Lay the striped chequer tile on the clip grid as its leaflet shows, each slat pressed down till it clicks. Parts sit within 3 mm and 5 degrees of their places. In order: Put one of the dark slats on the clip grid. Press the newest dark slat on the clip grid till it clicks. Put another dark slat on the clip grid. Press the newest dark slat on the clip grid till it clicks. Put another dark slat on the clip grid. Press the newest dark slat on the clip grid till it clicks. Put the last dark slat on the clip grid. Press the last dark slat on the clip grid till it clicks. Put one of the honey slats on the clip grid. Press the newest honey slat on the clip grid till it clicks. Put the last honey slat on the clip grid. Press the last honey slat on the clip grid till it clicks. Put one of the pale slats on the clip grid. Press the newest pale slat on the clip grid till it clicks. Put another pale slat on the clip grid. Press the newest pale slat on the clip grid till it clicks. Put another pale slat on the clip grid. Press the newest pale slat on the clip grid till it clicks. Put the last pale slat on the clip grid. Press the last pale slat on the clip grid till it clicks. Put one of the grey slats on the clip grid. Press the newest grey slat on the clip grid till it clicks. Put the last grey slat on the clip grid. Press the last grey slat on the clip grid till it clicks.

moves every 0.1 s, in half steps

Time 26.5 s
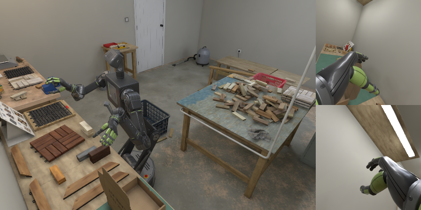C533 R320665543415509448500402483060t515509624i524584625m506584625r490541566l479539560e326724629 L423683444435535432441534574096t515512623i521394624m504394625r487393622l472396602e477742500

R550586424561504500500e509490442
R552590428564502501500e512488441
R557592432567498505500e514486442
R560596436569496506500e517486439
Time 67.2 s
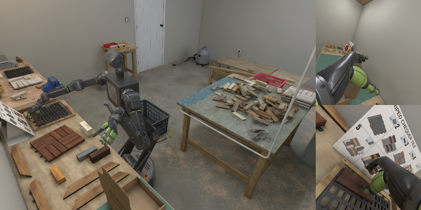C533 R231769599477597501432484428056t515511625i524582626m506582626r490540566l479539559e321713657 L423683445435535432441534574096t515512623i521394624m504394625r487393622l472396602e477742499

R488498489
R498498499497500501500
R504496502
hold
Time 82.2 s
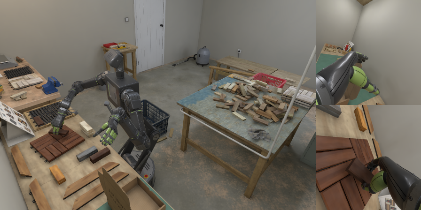C533 R303764556469595505484500401041t515519624i524575626m506575625r490543556l478542551e321714654 L423683444435535432441534574096t515512623i521394624m504394625r487393622l472396602e477742499

R406498596500540500500
R412498599500538500500
R414498602500538500500e510478559
R417498606499536502500e512476556
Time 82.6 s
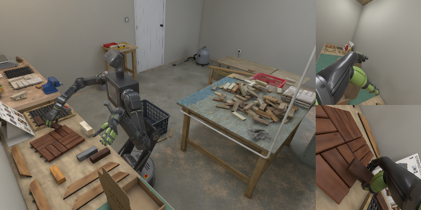C533 R283764577472595513456499410041t515519624i524575626m506575625r490543556l478542551e323711668 L423683445435535432441534574096t515512623i521394624m504394625r487393622l472396602e477742499

R420496608499534502500e514478552
R424496609500532500500
R428498611500528500500
R430498610502524501500
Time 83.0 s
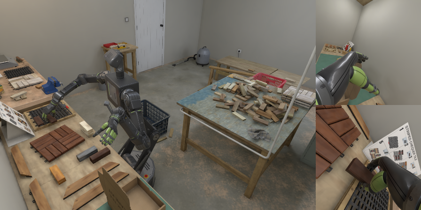C533 R266764601476595519436499423041t515519624i524575626m506575625r490543556l478542551e327706679 L423683445435535432441534574096t515512623i521394624m504394625r487393622l472396602e477742499

R437502602502520501500
R447508587500516500500
R466516559
R485520530
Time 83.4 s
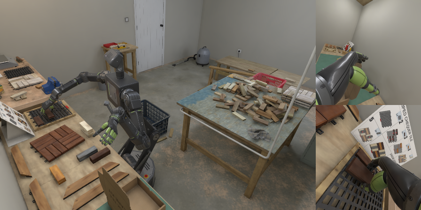C533 R255767620479595522428499431041t515519624i524575626m506575625r490543556l478542551e330704684 L423683445435535432441534574096t515512623i521394624m504394625r487393622l472396602e477742499

R497514510
hold
hold
hold
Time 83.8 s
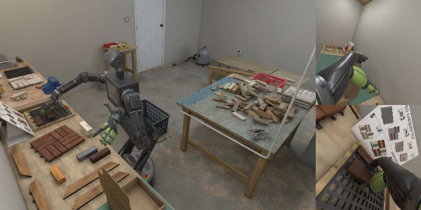C533 R254769621478595522428499431041t515519624i524575626m506575625r490543556l478542551e330705684 L423683445435535432441534574096t515512623i521394624m504394625r487393622l472396602e477742499

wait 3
R501496498
hold
R503496499
hold
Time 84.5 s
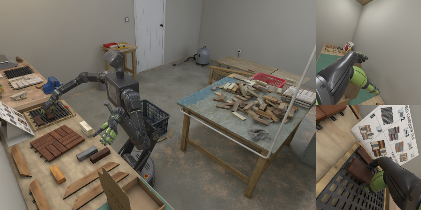C533 R254769620478595522428499431041t515519624i524575626m507575625r490543556l478542551e330705684 L423683445435535432441534574096t515512623i521394624m504394625r487393622l472396602e477742499

hold
R504502502500502500500
R504508502497502501500
R504514502487500504500
R504518505478500507500
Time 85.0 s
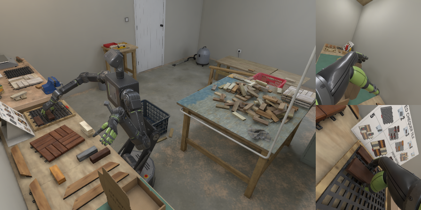C533 R254771620477596518427496431041t515519624i524575626m507575625r490543556l478542551e330705685 L423683445435535432441534574096t515512623i521394624m504394625r487393622l472396602e477742499

R504518506482500509500
R504514506487500507500
R501508503
R498504504500500504500
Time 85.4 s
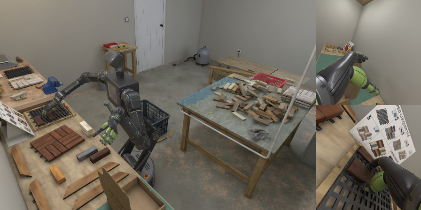C533 R254775621473596508428486432041t515519624i524575626m506575625r490543556l478542551e333707688 L423683445435535432441534574096t515512623i521394624m504394625r487393622l472396602e477742499

R499504502505500507500
R504504500508500506500
R505502503507502504500
R507502504504502500500t502523495i499488498m500489497
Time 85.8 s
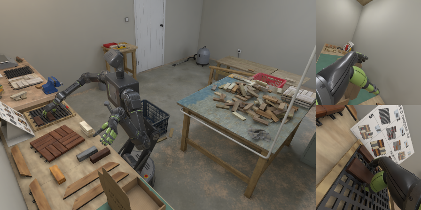C533 R254776621470594513428486432041t515519624i524575626m507575625r490543556l478542551e333708687 L423683445435535432441534574096t515512623i521394624m504394625r487393622l472396602e477742499

R505502503505500494500
R503502499509500491500t502518497i499491499m499491498
R501502498505500494500t501506499i500496499m500496499
Rt500498500i500501500m500501500
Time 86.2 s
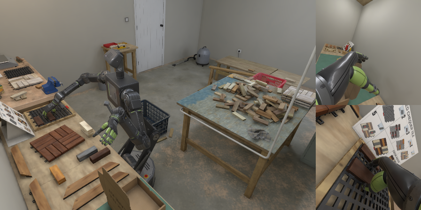C533 R255776621474595517427493432042t514519624i524576626m506577626r490543556l478542551e332708685 L423683445435535432441534574096t515512623i521394624m504394625r487393622l472396602e477742499

Rt500496500i500503500m500502500
Rt500495500i500504500m500504500
Rt501494500i500505499m500505499r500498503l500499504
Rr500497504l500499503
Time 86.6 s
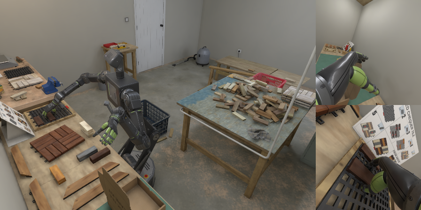C533 R255776622474595517427492432052t515514624i524581626m507581625r490542557l478541552e332708686 L423683445435535432441534574096t515512623i521394624m504394625r487393622l472396602e477742499

Ri500501500m500501500r500499505l501498506
R502494501r500499503l500499503
R502482501l500500503e498486504
R502468501r500500502l500500502
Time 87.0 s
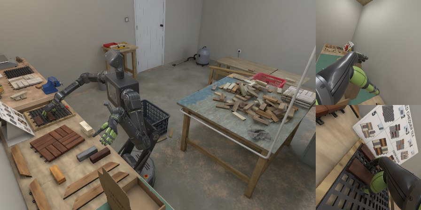C533 R255775622474595517427492432056t515511624i524582625m507582625r490540562l478540557e332707686 L423683445435535432441534574096t515512623i521394624m504394625r487393622l472396602e477742499

R502464501496498500500r500500502l501499502
R500472500490496497500t500501500r500500502l501500501
R489480490486496497500r500500502l501500501
R478486482483496498500r500500502
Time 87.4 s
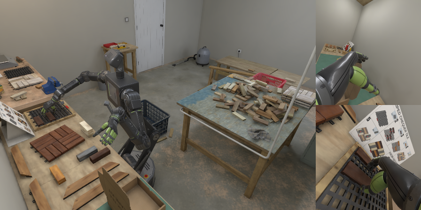C533 R254770621475596512428490431055t515511624i524582625m507582625r490540564l479539559e332704687 L423683445435535432441534574096t515512623i521394624m504394625r487393622l472396602e477742499

R472492475483496498500r500500502
R472496475484496496500
R483496485
R496496495496498500500
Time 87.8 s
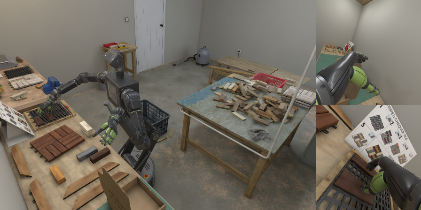C533 R248769616477597500430483431055t515512624i524582625m507582625r490540566l479539559e329705683 L423683445435535432441534574096t515512623i521394624m504394625r487393622l472396602e477742499

hold
hold
hold
hold
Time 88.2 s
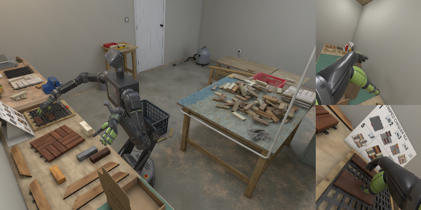C533 R248769615477597499431483430055t515512624i524582625m507582625r490540566l479539559e330705683 L423683445435535432441534574096t515512623i521394624m504394625r487393622l472396602e477742499

R502506501
R502520501
R502526501
R504520502
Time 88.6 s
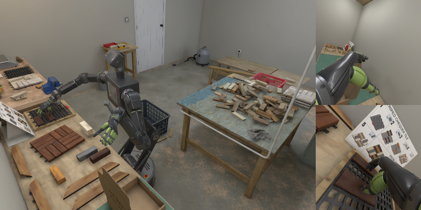C533 R248771615477597499430482430055t514512624i524582625m507582625r490540566l479539559e329706683 L423683445435535432441534574096t515512623i521394624m504394625r487393622l472396602e477742499

R504526502
R501528503t501499501
R499532502t502499501
R498534504t503498501
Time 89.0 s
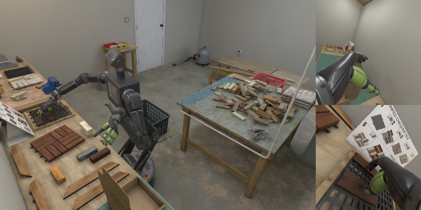C533 R249771615477597499430483430054t512512624i524582625m507582625r490540566l479539559e329707682 L424683445435535432441534574096t515512623i521394624m504394625r487393622l472396602e477742499

Rt504498501
R499536506
Rt505498501
hold
R498536504499500502500t506498501
hold
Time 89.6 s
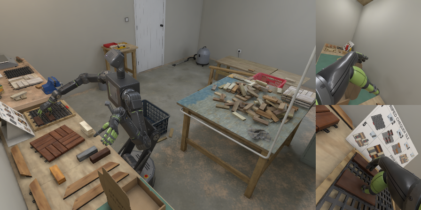C533 R249771615477597500430483431055t513512624i524582625m507582625r490540566l479539559e329707682 L424683445435535432441534574096t515512623i521394624m504394625r487393622l472396602e477742499

R500536504t507498502
hold
R502514501t508494501i500503500m500502500
R507472495500500500500
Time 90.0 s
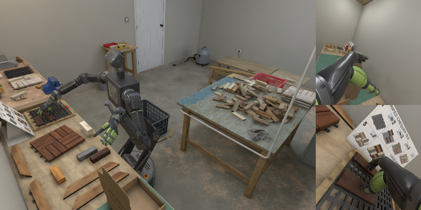C533 R249771615478597501430484430056t515512625i524583626m507583625r490540566l479539559e329707682 L423683445435535432441534574096t515512623i521394624m504394625r487393622l472396602e477742499

R525446468499498502500t508491500
R551444439499490506500t500498500
R578468417500482504500t496502500
R587486405503478504500t495503499
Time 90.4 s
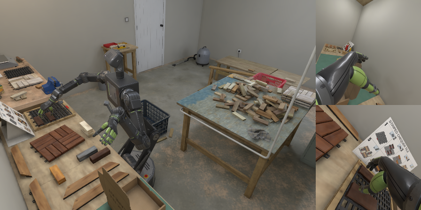C533 R261762601475597499437483424061t517508625i524585625m507584625r490540566l479539559e329705683 L423683445435535432441534573096t515512623i521394624m504394625r487393622l472396602e477742499

R588498401504474502500
R588502401504470502500
R590502402503468504500e484514461
R591502405504466505500
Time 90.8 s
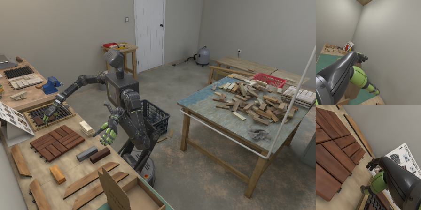C533 R280763579473596496456484412060t515509624i524585625m507584625r490540566l479539559e327709676 L423683444435535432441534574096t515512623i521394624m504394625r487393622l472396602e477742499

R594500409505464503500
R597500410505462503500
R597500410504462505500
R599502411504460505500
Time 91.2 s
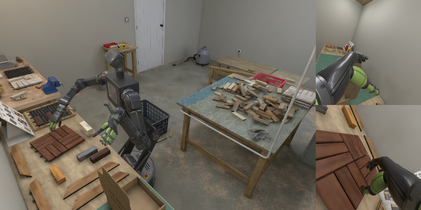C533 R301763559472596492483487402060t515509624i524585625m507584625r490540566l479539559e324714665 L423683445435535432441534574096t515512623i521394624m504394625r487393622l472396602e477742499

R602502415505460503500e486510430
R602500419505460503500
R603500422504460505500
R606502424503460504500
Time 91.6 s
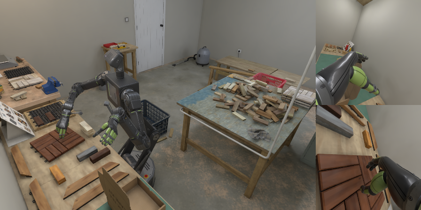C533 R323764541472595487513491401060t515509624i524585625m507584625r490540566l479539559e322716649 L423683444435535432441534574096t515512623i521394624m504394625r487393622l472396602e477742499

R608500425504460502500
R611500428505462503500
R611500431504464505500e511498407
R612502434503464504500
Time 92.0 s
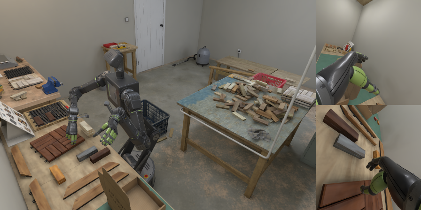C533 R347764525474595483541495409060t515509624i524585625m507584625r490540566l479539559e323717629 L423683444435535432441534574096t515512623i521394624m504394625r487393622l472396602e477742499

R611500436504466502500
R613500436504468502500
R614500439503470504500
R616500440503474504500
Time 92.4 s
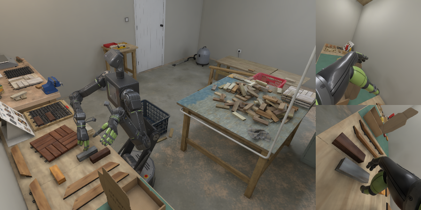C533 R369765512476595480559499419060t515509624i524585625m507584625r490540566l479539559e330717608 L423683444435535432441534574096t515512623i521394624m504394625r487393622l472396602e477742499

R610502444502478501500
R599508452502482501500
R574516466500490500500
R543520482500496500500
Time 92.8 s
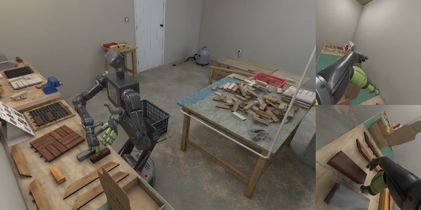C533 R391767501477595479569501428060t515509624i524585625m507584625r490540566l479539559e342718592 L423683444435535432441534574096t515512623i521394624m504394625r487393622l472396602e477741499

R517518493
R504508500
hold
hold
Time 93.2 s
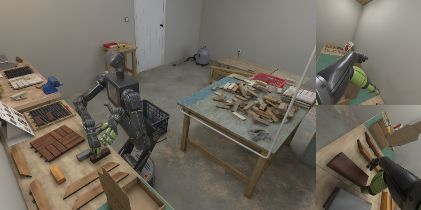C533 R392769500477595479569501428060t515509624i524585625m507584625r490540566l479539559e345720591 L423683444435535432441534574096t515512623i521394624m504394625r487393622l472396602e477741499

R501498503
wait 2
R499498506
Re496494500
hold
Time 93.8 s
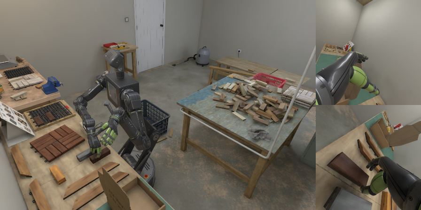C533 R392770500477595479569501428060t515509624i524585625m507584625r490540566l479539559e344719591 L423683444435535432441534574096t515512623i521394624m504394625r487393622l472396602e477742499

R499498502
hold
R503498504
R512504513498498499500
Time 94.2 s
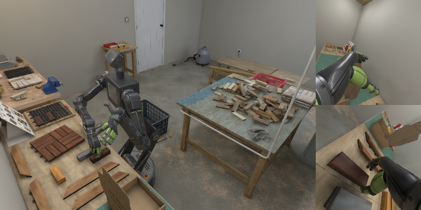C533 R392770500477595479569501428060t515509624i524585625m507584625r490540566l479539559e344719591 L423683444435535432441534574096t515512623i521394624m504394625r487393622l472396602e477741499

R521512524t500501500m500499500
R527518532t500506500i500498500m499497500r500500499l500500499
R529520531t500504500i500496500m500496500r499500500l500499500
R522522523t500510500i499495500m500495499r500500499l500500499
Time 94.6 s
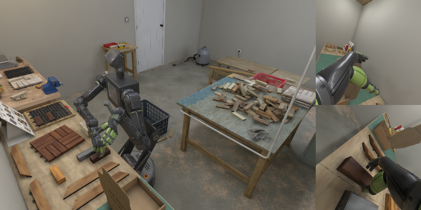C533 R397773506478595478570500429054t515513624i524583625m506581625r490540566l479539559e344723594 L423683444435535432441534574096t515512623i521394624m504394625r487393622l472396602e477741499

R512520513t499500500i500498500m500499500r500500501l500500501
R505512507
Rt500496500
Rt500498500
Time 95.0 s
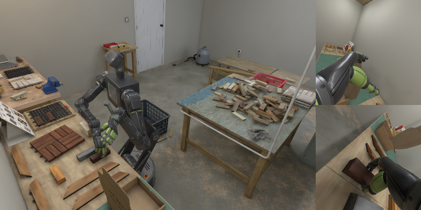C533 R398777507478595478570500429052t515513624i524580626m506580625r490540566l479539560e345725594 L423683444435535432441534574096t515512623i521394624m504394625r487393622l472396602e477741499

Rt500505500i500495500m500495500
Rt500505500
Rt500505500i500495500m500495500
Rt501500500i500499500m500499500
Rt501516498i499492499m500492498r500500498l500500498
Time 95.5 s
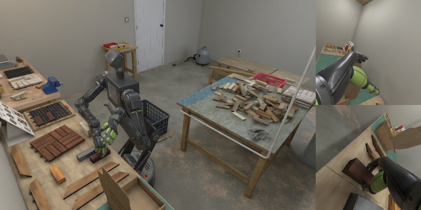C533 R398776507478595478570500429045t515516624i524576626m506576626r490540566l479539560e345725594 L423683444435535432441534574096t515512623i521394624m504394625r487393622l472396602e477741499

Rt503533491i498484497m499484495r500500497l501500497
Rt504543484i498479494m499479492r500500497
Rt503538487i498481495m499481493r500500497l501501497
Rt503535488i498480495r500500497
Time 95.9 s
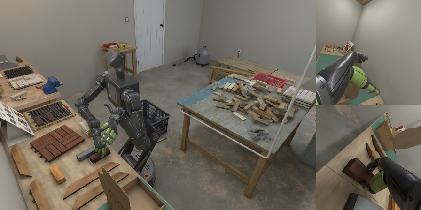C533 R398777507478595479570500429041t515519624i523575625m506575625r490540562l479540556e345725594 L423683444435535432441534574096t515512623i521394624m504394625r487393622l472396602e477741499

Rt502531491i499483496m500483495r500500497l500500498
Rt502526493i499486497m500486496r500500497l500500498
R499494502t501519496i499489498m500489497l500500498
R495472504t500516497i499491499m500491498r500501497l500501498
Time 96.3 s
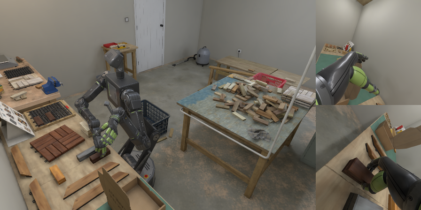C533 R398776507478595479570500429042t515518624i524575625m506575625r490540559l479540553e345725594 L423683444435535432441534574096t515512623i521394624m504394625r487393622l472396602e477741499

R484452510t500514497i499492499m500492498l500501498
R448454523498504499500t500514498i499493499
R409468537498510499500t501516497i499491499m500491498r500501499l500501499
R386482547500514500500t501521495i499489498m500489497l500501499
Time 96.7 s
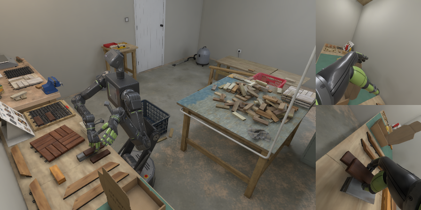C533 R384768512477595479566499425042t515518624i524575626m506575625r490541557l478541552e337721601 L423683444435535432441534574096t515512623i521394624m504394625r487393622l472396602e477741499

R379492548500518500500t501523495i499489498r500501499e444482575
R378496550500522500500r499501499
R380496551500524500500r499501499
R381496554500524500500
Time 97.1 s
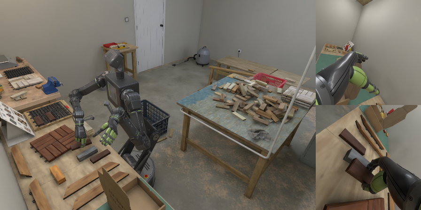C533 R357767523474595483553499415041t514518624i524575626m507575625r490542556l478542551e326718619 L423683444435535432441534574096t515512623i521394624m504394625r487393622l472396602e477742499

R381498558502526501500
R382496559500528500500
R383496562500530500500t502521495r500501500
R384498564500530500500e486480571
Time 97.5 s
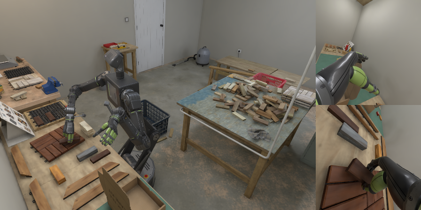C533 R332767536472595489534499406041t515518624i524575626m507575625r490543556l478542551e321715636 L423683444435535432441534574096t515512623i521394624m504394625r487393622l472396602e477742499

R387498568500532500500
R389496573502532501500
R395496579502532501500
R396496582499534502500
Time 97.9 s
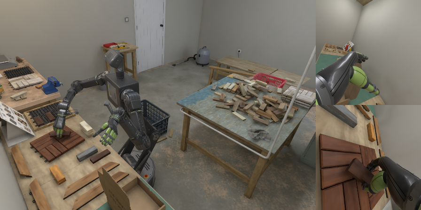C533 R308767552470595496511500401041t515518624i524575626m507575625r490543556l478542551e320712651 L423683444435535432441534574096t515512623i521394624m504394625r487393622l472396602e477742499

R397496582499534502500
R401496589500534500500
R407496594500534500500e509478558
R412498599500534500500
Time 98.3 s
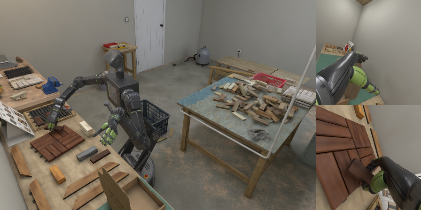C533 R286767571470595504485499401041t515518624i524575626m507575625r490543556l478542551e322708665 L423683444435535432441534574096t515512623i521394624m504394625r487393622l472396602e477742499

R415496600500532500500
R420498605500532500500
R423496607500532500500
R429496609500532500500
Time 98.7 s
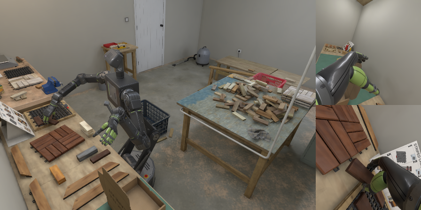C533 R269767594472595511462499408041t515518624i524575626m507575625r490543556l478542551e325705676 L423683445435535432441534574096t515512623i521394624m504394625r487393622l472396602e477742499

R431496613501530503500
R435496615502528501500e515478537
R437496616500526500500
R440496618499526502500
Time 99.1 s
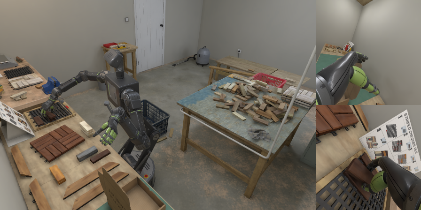C533 R254767619475595517443499418041t515518624i524575626m507575625r490543556l478542551e329701684 L423683445435535432441534574096t515512623i521394624m504394625r487393622l472396602e477742499

R444498619500524500500
R445496620500522500500
R448496619500520500500
R455500610502516501500
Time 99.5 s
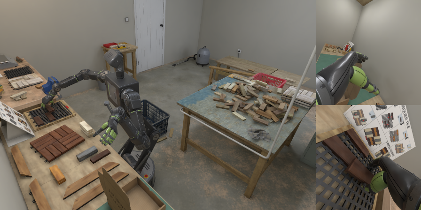C533 R242767645478595520431500428041t515518624i524575626m507575625r490543556l478542551e332699689 L423683445435535432441534574096t515512623i521394624m504394625r487393622l472396602e477742499

R463504591502512501500
R475512557
R488516528499502502500
R497510510
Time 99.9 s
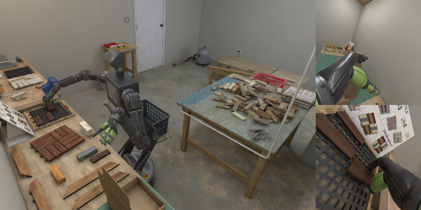C533 R237770656479595521428500430041t515518624i524575626m507575625r490543556l478542551e332701688 L423683445435535432441534574096t515512623i521394624m504394625r487393622l472396602e477742499

hold
hold
hold
R503498499
R504498497
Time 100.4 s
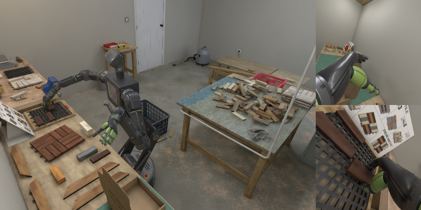C533 R237771657478595521428499430041t515518624i524575626m507575625r490543556l478542551e332701688 L423683445435535432441534574096t515512623i521394624m504394625r487393622l472396602e477742499

R505498496
hold
hold
hold
R503498504501502498500
